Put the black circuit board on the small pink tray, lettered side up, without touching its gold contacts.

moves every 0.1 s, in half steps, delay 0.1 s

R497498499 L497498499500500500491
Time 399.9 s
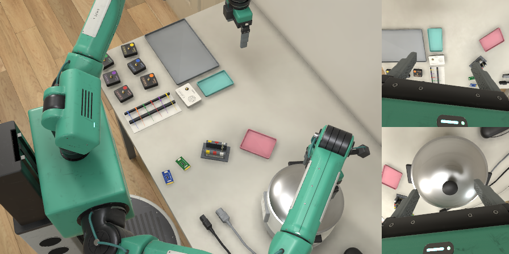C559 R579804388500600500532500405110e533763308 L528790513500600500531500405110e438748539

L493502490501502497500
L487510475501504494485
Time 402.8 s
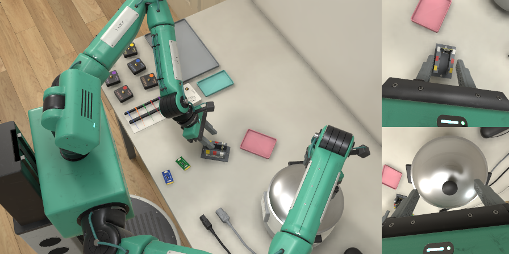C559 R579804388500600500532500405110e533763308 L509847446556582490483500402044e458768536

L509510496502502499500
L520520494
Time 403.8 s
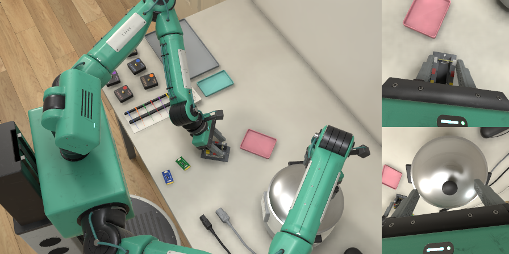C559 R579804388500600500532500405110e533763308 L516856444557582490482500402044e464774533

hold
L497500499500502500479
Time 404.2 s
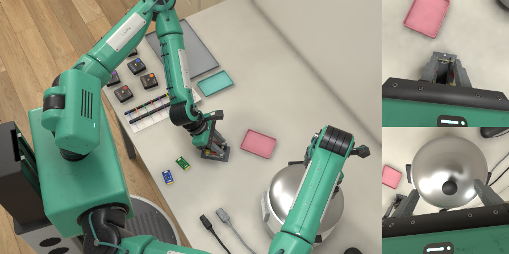C559 R579804387500600500532500405110e533763308 L516856444557582489481500402027e464774533

hold
hold
L497488499500500500495
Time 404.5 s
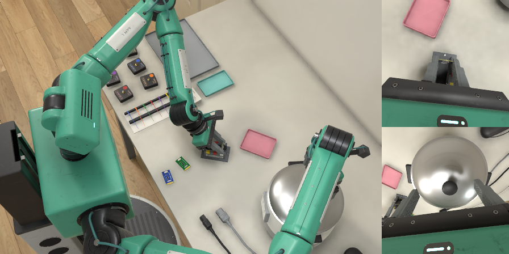C559 R579804388500600500532500405110e533763308 L516856444557582489481500402027e464774533

L497478499
L497466499
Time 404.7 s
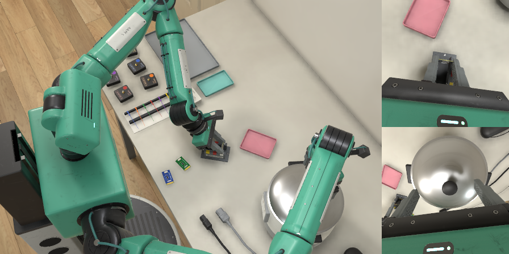C559 R579804388500600500532500405110e533763308 L516855444557582489481500402027e463773533

L497456499
L499452498e487464499
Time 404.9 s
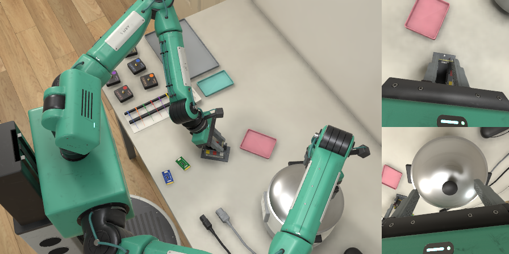C559 R579804388500600500532500405110e533763308 L516851444557582490481500402027e462770533

L500456500e487466499
L497474499
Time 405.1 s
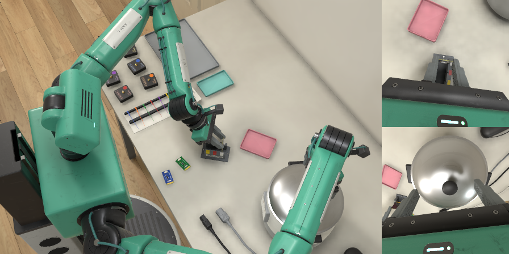C559 R579804388500600500532500405110e533763308 L516846444557582489481500402027e460765533

L497490499
hold
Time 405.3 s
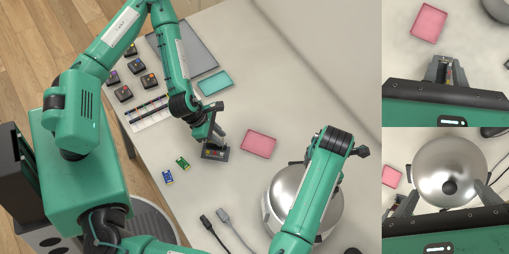C559 R579804387500600500532500405110e533763308 L516844444556582489481500402027e460765533

hold
L504498502495494511500
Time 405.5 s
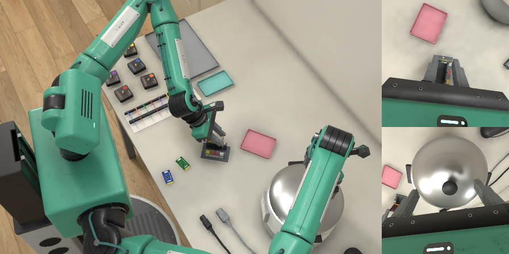C559 R579804388500600500532500405110e533763308 L516843444557582489481500402027e460765533

L512494506490486521500
L526492509483476536500
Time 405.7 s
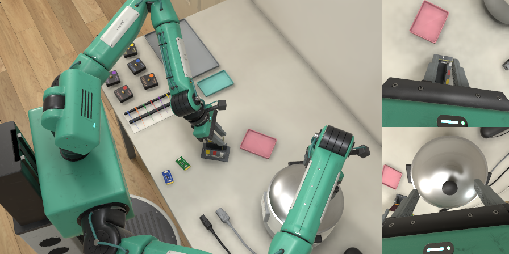C559 R579804388500600500532500405110e533763308 L518843445550586489486495401027e460764533

L535492512478468549500
L545494515474464557500
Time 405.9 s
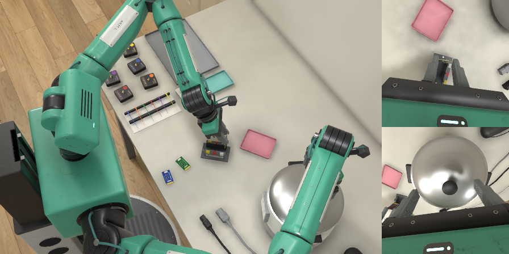C559 R579804388500600500532500405110e533763308 L522842446535593487500486401027e461763532

L550498516472462558500
L553504517472462558500
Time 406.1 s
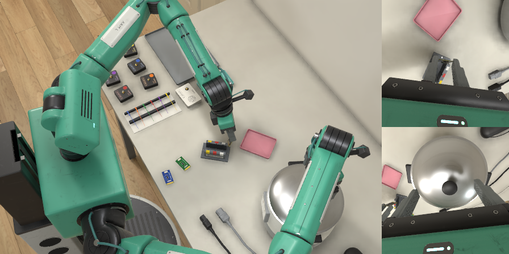C559 R579804387500600500532500405110e533763308 L528842448516597481519478404027e464766530

L554508519474464557500
L552514520474464557500e549552469
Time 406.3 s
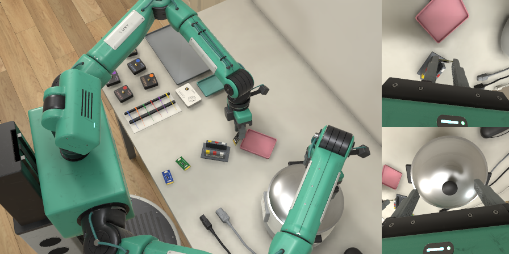C559 R579804388500600500532500405110e533763308 L534843450498596472537474411027e468771528

L551518518474462557500
L550522516474462557500
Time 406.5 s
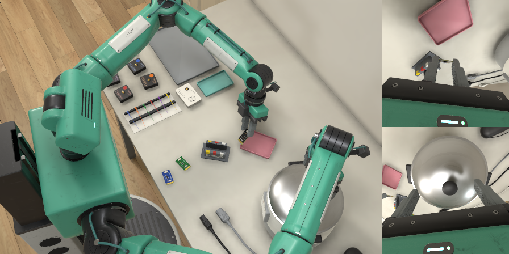C559 R579804388500600500532500405110e533763308 L540845452481590460555476420027e473777525

L546526517474462557500
L540528516474464557500
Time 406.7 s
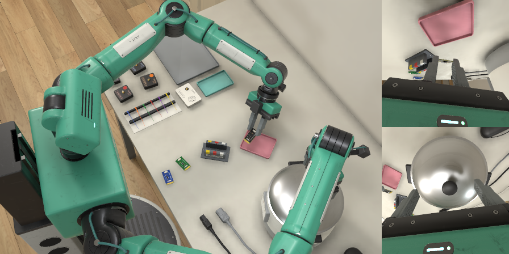C559 R579804387500600500532500405110e533763308 L545848454469580448571483431027e478786520

L532528512475466551500
L522524507481472540500e527574462
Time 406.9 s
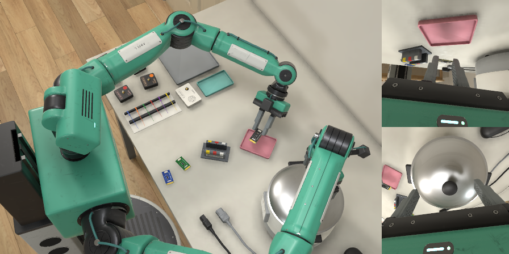C559 R579804388500600500532500405110e533763307 L549851455461566436581492442027e482794515

L509516503489482527500e515556473
L501508502495492513500e509530482
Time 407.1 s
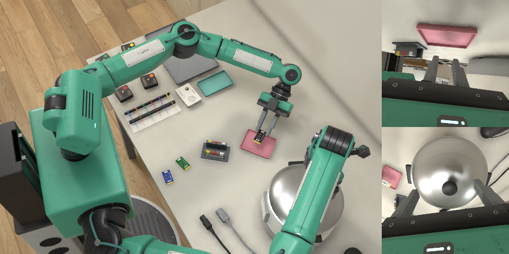C559 R579804388500600500532500405110e533763308 L551854456459559430586499449027e484800513

hold
hold
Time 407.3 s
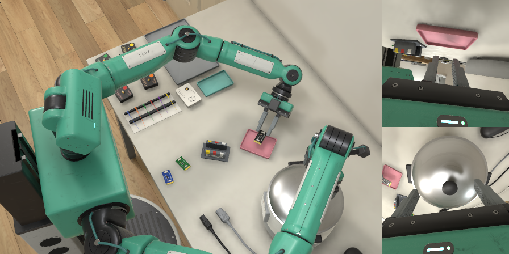C559 R579804387500600500532500405110e533763307 L551854456459557429586500450027e484801513

hold
L497506499
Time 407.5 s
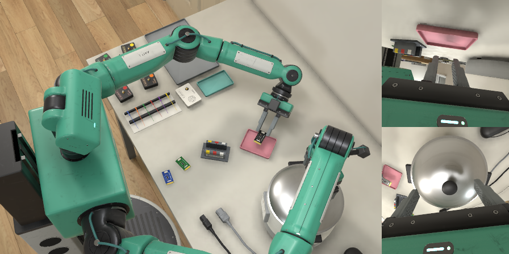C559 R579804387500600500532500405110e533763307 L551854456459557429586500449027e484801513

L495518496e502524492
L492532496e497538492
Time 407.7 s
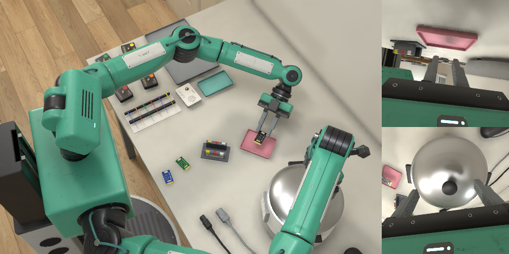C559 R579804387500600500532500405110e533763307 L551856456459558429586500449027e484803512

L492542498
L494536499500498500500
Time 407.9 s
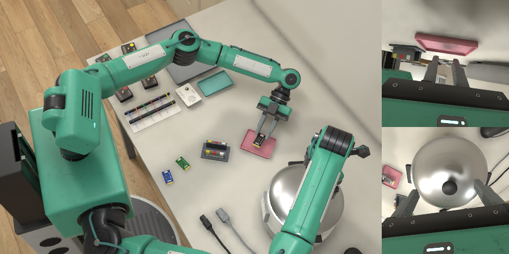C559 R579804388500600500532500405110e533763307 L550861455459557429586500450027e483807512

L496524498
L497512499500500500500
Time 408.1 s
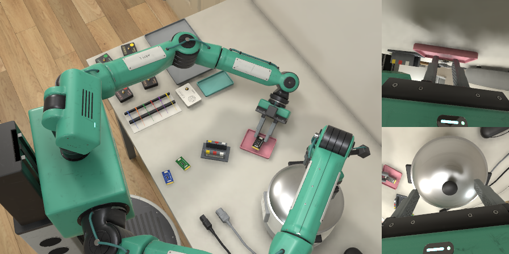C559 R579804388500600500532500405110e533763307 L550864455459557429587500450027e483809512

L497506499
hold
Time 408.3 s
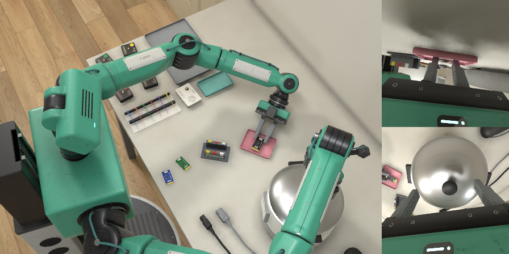C559 R579804387500600500532500405110e533763307 L550865455459557429587500450027e483809511

hold
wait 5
L497498499500500500510
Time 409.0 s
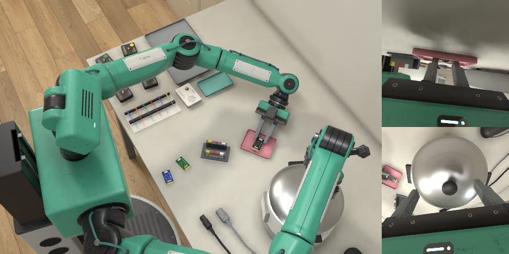C559 R579804387500600500532500405110e533763307 L550865455459557429587500450027e483809511

L497498499500500500509
hold
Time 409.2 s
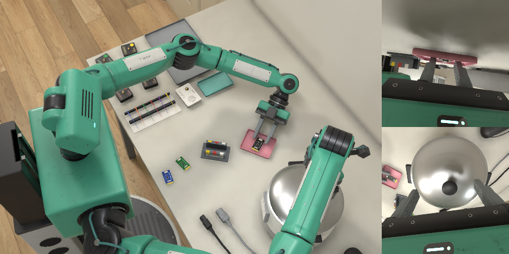C559 R579804387500600500532500405110e533763307 L550865455459557429587500450036e483809511

hold
L497490499
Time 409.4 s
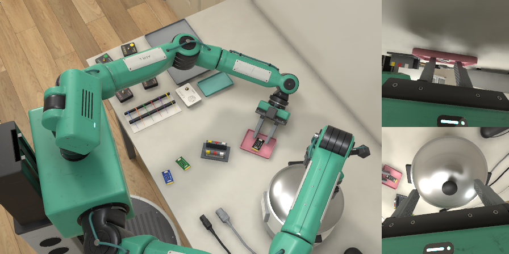C559 R579804387500600500532500405110e533763307 L550865455459557429587500450036e483809511

L497476499
L499454506
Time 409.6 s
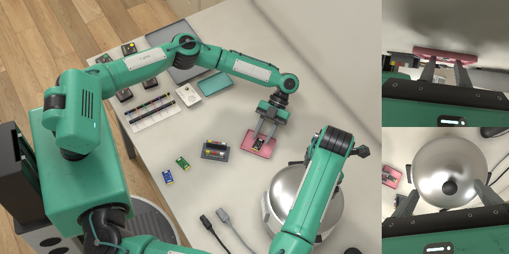C559 R579804387500600500532500405110e533763307 L550863455459557429587500450036e483808512

L505430514
L509418520500500500529e509458499
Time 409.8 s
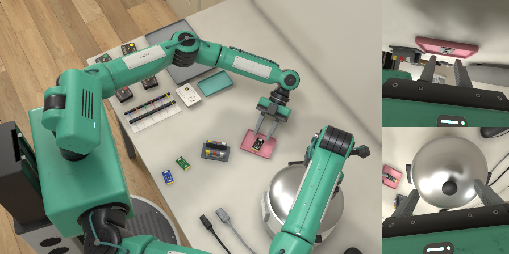C559 R579804388500600500532500405110e533763307 L551855457459557429587500450036e483805513

L511422524500500500500
L509440520
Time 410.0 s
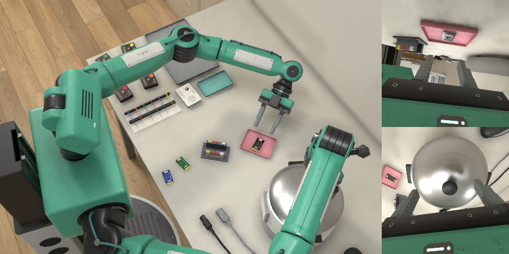C559 R579804387500600500532500405110e533763307 L552847459459557429587500450065e483800513

L502472511
hold
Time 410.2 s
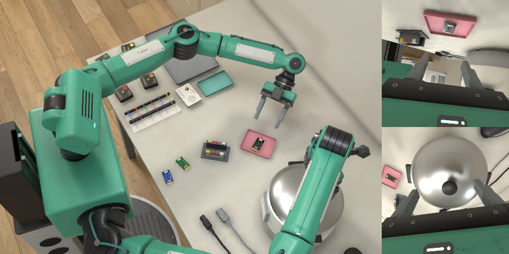C559 R579804387500600500532500405110e533763308 L553843461459557429587500450065e483799513

hold
L497498499
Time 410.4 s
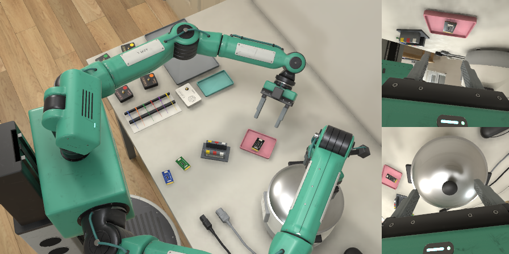C559 R579804388500600500532500405110e533763308 L553844461459557429587500450065e483799513

hold
hold
